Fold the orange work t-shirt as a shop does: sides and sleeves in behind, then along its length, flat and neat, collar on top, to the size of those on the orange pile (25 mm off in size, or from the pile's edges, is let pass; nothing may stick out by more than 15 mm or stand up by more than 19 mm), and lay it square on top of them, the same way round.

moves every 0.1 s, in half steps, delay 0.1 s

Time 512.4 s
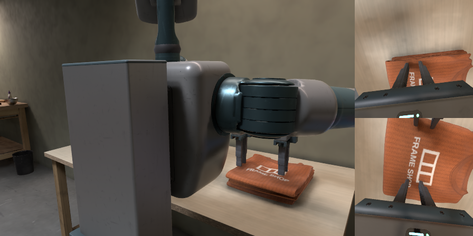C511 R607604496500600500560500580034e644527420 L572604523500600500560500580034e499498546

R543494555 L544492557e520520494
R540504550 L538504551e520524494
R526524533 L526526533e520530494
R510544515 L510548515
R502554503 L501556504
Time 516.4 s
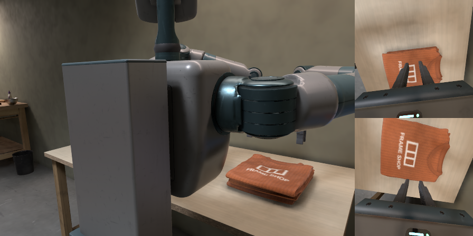C511 R623574500501600501560499580034e645512417 L583575531500600501560499580034e501485541

hold
hold
hold
hold
hold
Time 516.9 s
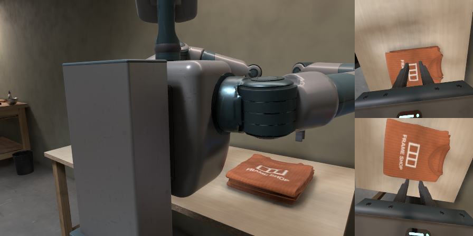C511 R623574500500600500560500580034e645511417 L582574530500600500560500580034e500484541

hold
R496498498
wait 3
R495510508 L492510484
R493524519 L485524469
R491544530 L475544454
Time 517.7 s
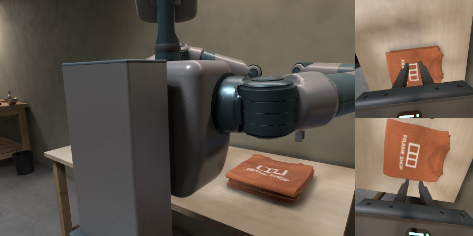C511 R622575501500600500560500580034e644512419 L582575528500600500560500580034e500484541

R490558535500500500497 L471558445499500498497
R488572541 L467572438e509522503
R486580545 L465580432
R485584543 L465584432
R486584540 L466586434
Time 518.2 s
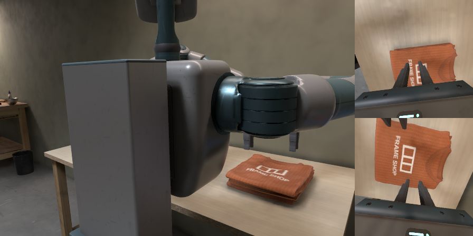C511 R620590509500600499560501580031e641520427 L575591515500600500560500580031e502488542

R488580536 L471580440e527540497
R491574530 L474574450e527536494
R493572519e483536525 L484568468
R495570508 L489566483
R498560504 L496560493
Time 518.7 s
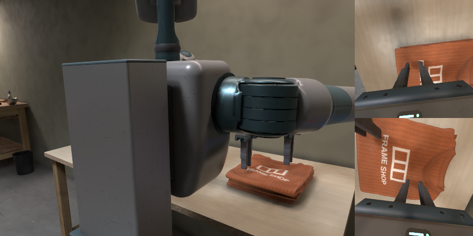C511 R619607515500600499560501580031e637529433 L571607506500600500560500580031e507496541

R497550499 L497550499
R499532498 L497534499
R499516498 L497518499
R499510498502500499497
R497506499500500500496 L497506499
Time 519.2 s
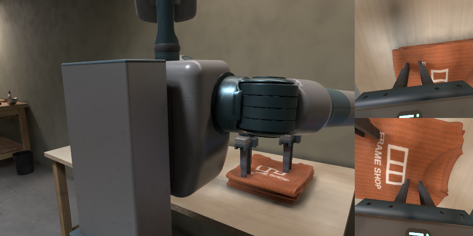C511 R619613515500600500560500580031e636532433 L571613506501600500560499580031e508500541

R499486498500500500509 L497486499
R499464496 L498464501
R502446477 L508448512
R501440454 L518444524e493472497
R505456430 L528458536
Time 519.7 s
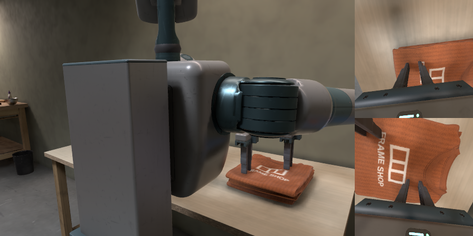C511 R619606512500600500560500580030e639528430 L573607508500600500560500580031e506496542

R506478417 L536478544
R507494419 L537494545
R506504429 L532504541
R503524453 L520524527
R500544474 L509542513
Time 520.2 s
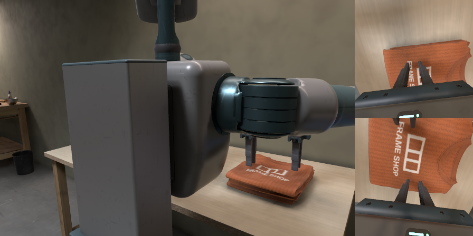C511 R621605497500600501560499580030e645527416 L580605516500600500560500580031e507499541

R497552492 L501550504
R498548497 L498548501e517534496
R497532499 L498532501
R497518499 L497518499
hold
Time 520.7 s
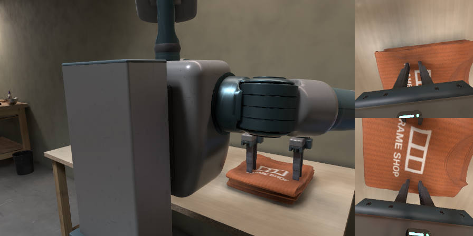C511 R621613496500600500560499580030e645532416 L580613517501600500560500580031e509503541

R497504499 L497508499
R497484499 L497488499
R495462496 L498466501
R478446481 L508450512
R456442462 L516444525
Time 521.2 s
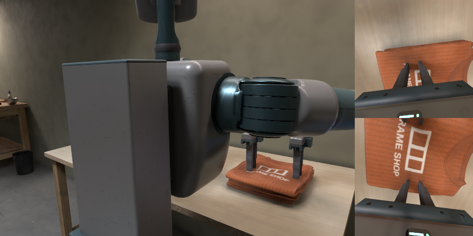C511 R620609496500600500560500580030e646530415 L581609518500600500560500580031e508501541

R435456440 L526458540e508494495
R422478431 L534478549
R424494430e507494478 L536494551
R432506439 L531506544
R452524460 L520524530
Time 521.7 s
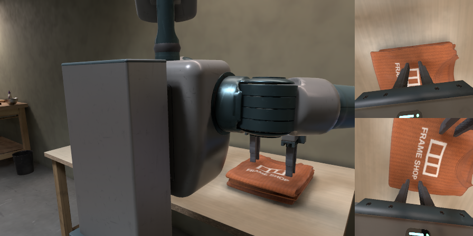C511 R606604483501600501560499580030e648527409 L587604527500600500560500580031e510502541

R474544479 L509542513
R490552492 L502550503
R496548498 L499546503
R497532499 L497532499
R497518499 L497518499e507510496
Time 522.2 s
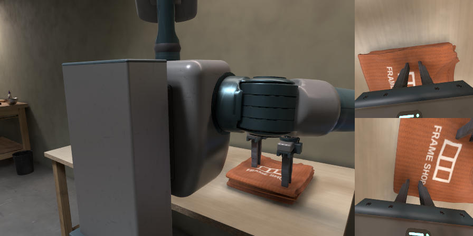C511 R603613480500600500560500580030e647532409 L589612529500600500560500580031e512509540

Le508506495
R500506500 L498510501
R499486498 L497490499
R494464499 L498468501
R474446505 L511450510
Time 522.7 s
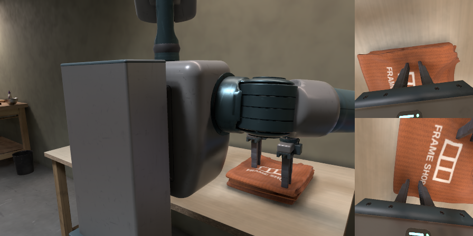C511 R603611480500600500560500580030e647531409 L589611529500600500560500580031e512507540

R451442508 L523444521
R425456513 L534458530
R413476516 L541478538
R413494516e473502568 L544494538
R423504514e474506560 L539504534
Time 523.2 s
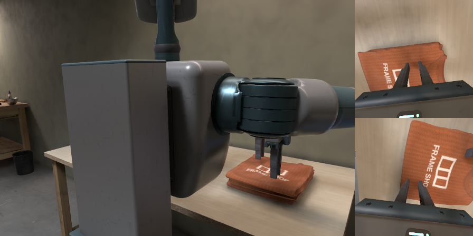C511 R591604482500600500560499580030e645528416 L595604535500600500560500580031e514506538

R448524508e482518538 L526522521
R471540502e487530520 L511540510
R488538500e494526506 L502536503
R496522501 L500520500
hold
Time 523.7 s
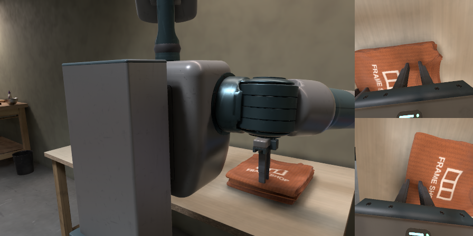C511 R583610484500600500560500580030e641532424 L600610539500600500560500580031e519513535

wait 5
R500500500
hold
hold
hold
R497512499 L497512499
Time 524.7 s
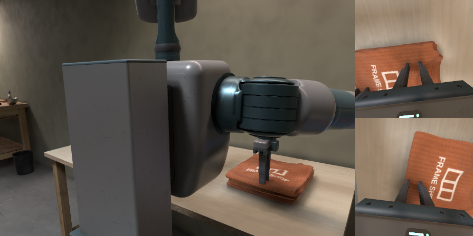C511 R583610484500600500560500580030e641532424 L600610539500600500560500580031e519513535

R497526499 L497526499
R497526499 L497528499
R498516501 L497518499
R500508500
R500504500 L497508499e510506493
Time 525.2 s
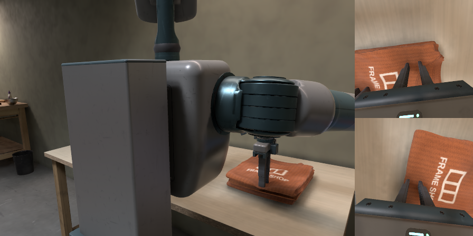C511 R583613484500600500560500580030e641534424 L600613539501600500560500580031e520516535

R500484500 L497488499
R503460501 L498466501500500500497
R515444512 L502450513
R527440523 L506444527502500499496
R543458537 L510458541503500498500
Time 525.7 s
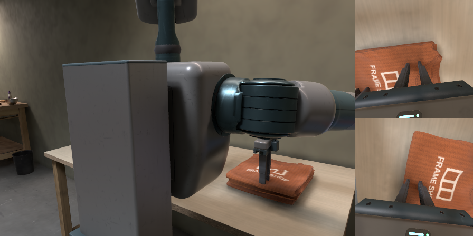C511 R585608485500600500560500580030e642530424 L601608540500600500560500580024e519512535

R553476544 L514478551
R556494545 L514494551503500498500
R550504539 L512504545503500498500e517522486
R531524525 L507524529e516530487
R513542513 L502542513502500499497e517536486
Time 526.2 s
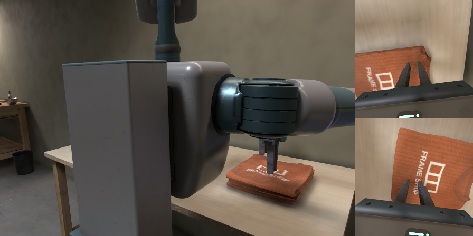C511 R595605494500600500560500580030e642529424 L604605550502600502560497580024e521514534

R502550503 L499552503502500499497
R500546500 L498548501
R498532501 L498532501
R497518499 L497518499
hold
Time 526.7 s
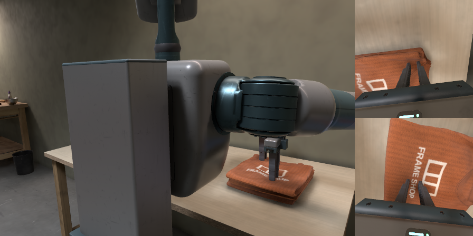C511 R596613495500600500560500580030e641533424 L604613551502600502560497580021e523519533

R499504498 L497508499
R499484498 L497488499
R500462500 L497466499
R512448511 L494446502
R525444524 L489432502
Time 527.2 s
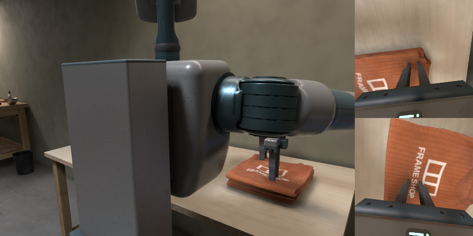C511 R597610495500600500560500580030e641531424 L604611551502600502560497580021e522517533

R539458534e496472512 L485428503e490456507
R549476542 L481432503500500500511
R552492543 L472434509
R546504537 L460438512498500501529
R529522526 L447440511
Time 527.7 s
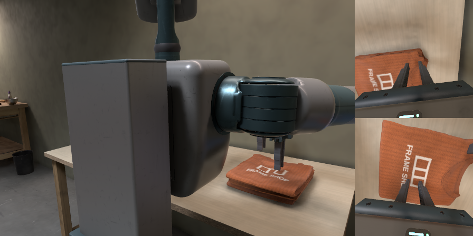C511 R606604503500600500560500580030e641527426 L601596552502600503560496580046e516506537

R513542513 L437442510498500501522
R502550503 L434446505498500501500
R499548498 L438448500498500501514e449460524
R497532499 L449452491497500502500e459462515
R499518498 L459456481497500502513
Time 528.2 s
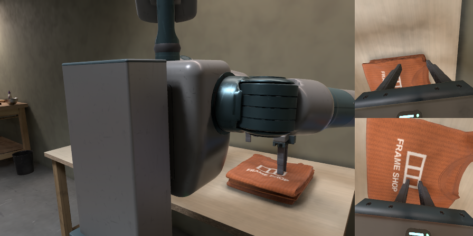C511 R609612506500600500560500580030e640532427 L589585554502600502560497580088e503496543

L468460476
R499506498 L473466473497500502509
R499486498 L476472475
R499462498500500500503 L480476473
R502442496 L486482471499500503500
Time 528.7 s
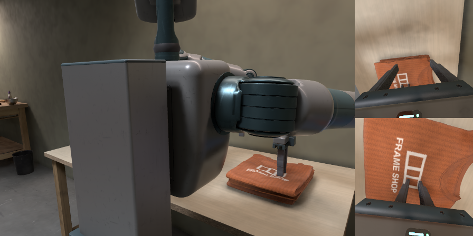C511 R609612506500600500560500580030e640531427 L582578549501600500560499580110e498490545

R506426491500500500510 L491486465499500503496
R511418488 L495490460
R517414486500500500516 L500492457
R525410486 L501492454e512488490
R530408483498500501522 L503492453500500500496
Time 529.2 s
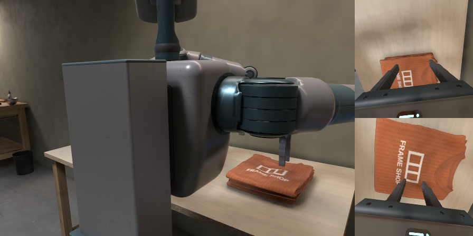C511 R611598504500600501560499580057e642524425 L581576542500600500560500580106e498488544

R537408483 L500492452
R540410481500500500520 L501492454
R545418481 L500492457
R541428483 L500492464
R530452488e502472492 L500494474
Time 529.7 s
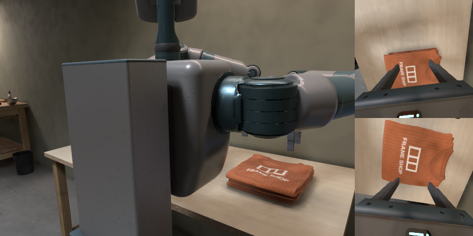C511 R620578501500600501560500580100e645513418 L582574532500600501560500580102e500484541

L498496487499500498497
hold
hold
hold
hold
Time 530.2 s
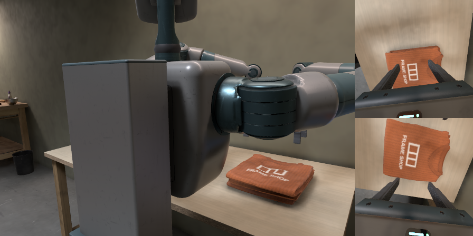C511 R623574500500600500560500580100e645511417 L582574530500600500560500580099e500484541

hold
hold
R486496485500500500503 L484496487500500500503
R475494469500500500506 L471494474500500500507e488484500
R463490450 L454490458
R454488437500500500504 L445488448500500500504
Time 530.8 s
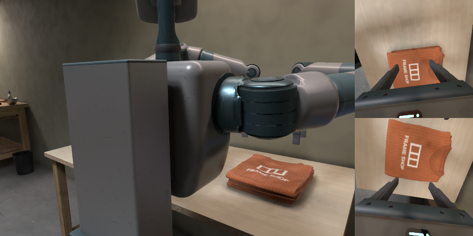C511 R620573496500600501560499580106e646510414 L579573526500600500560500580106e498482541

R445486426 L434488438
R440486419498500501504 L427486433498500501504e464472504
R434486414 L421486427e463468502
R431486409498500501505 L419484424498500501505e466466499
R429484405 L415484421e466468499
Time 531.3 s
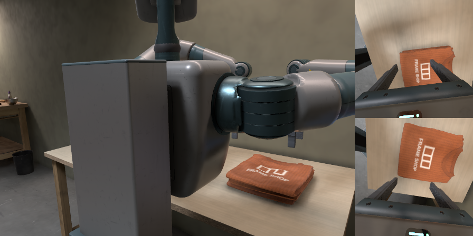C511 R608571479500600501560499580119e649509404 L564571512500600500560500580119e489474542

R431484404498500501504 L415484421500500500504e468466495
R432484406 L417486423
R435486411498500501503 L420486425498500501503
R439486418 L426486431
R444488425e501484483 L434488438e485476491
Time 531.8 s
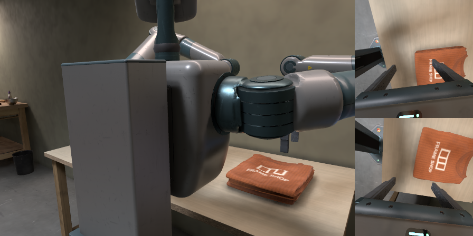C511 R594568460500600501560499580126e650507396 L548568496501600501560499580126e483467541

R451488436e498482487 L443490446
R459490448 L452492455
R474494467 L467494471
R485496484
hold
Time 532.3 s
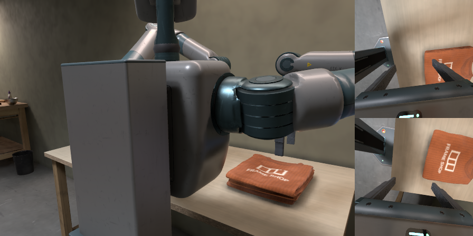C511 R587566450500600501560499580126e650504394 L539566488500600500560500580126e481463539

hold
hold
hold
hold
R496498498
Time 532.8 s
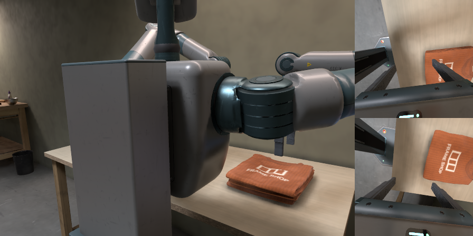C511 R587566450500600500560500580126e650504394 L539566488500600500560500580126e481463539

hold
hold
hold
hold
hold
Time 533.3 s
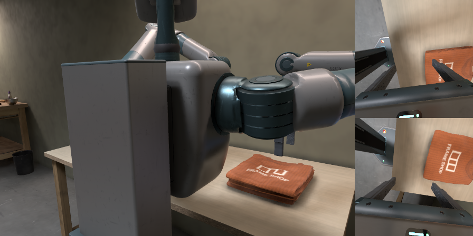C511 R587566450500600500560500580126e650504394 L539566488500600500560500580126e481463539

done
